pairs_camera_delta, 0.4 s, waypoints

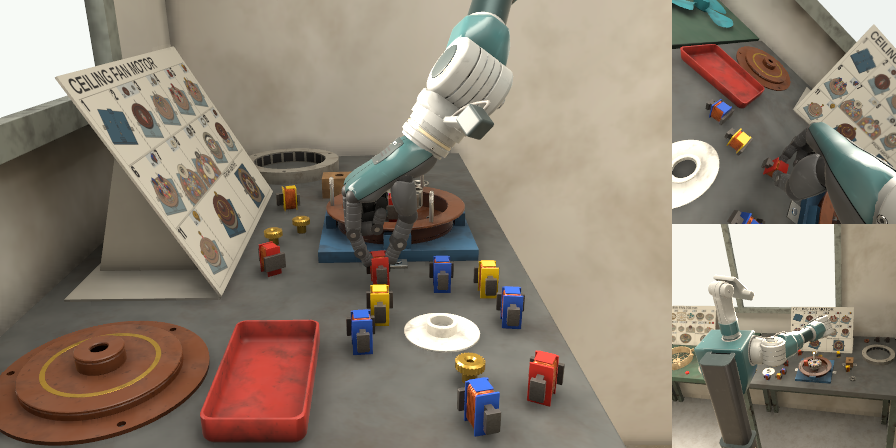R 51 36 733, 4 94 34, -100 6 -3, 3, tips 15 34 124, 16 60 125, 7 43 71, -10 40 63, -21 39 57. Base. Camera 332, -4 -94 -34

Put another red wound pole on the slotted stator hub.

position x=+10 y=-83 z=+45 rotation rx=-0.3 ry=+0.4 rz=+3.7 grip=-3 thumb thumb_x=+6 thumb_y=+38 thumb_z=-21 index index_x=+8 index_y=-37 index_z=-22 middle middle_x=+0 middle_y=+0 middle_z=-4 ring ring_x=+0 ring_y=+0 ring_z=-4 little little_x=+0 little_y=+1 little_z=-4 | base forward=+0 left=+0 turn_left=+0.0
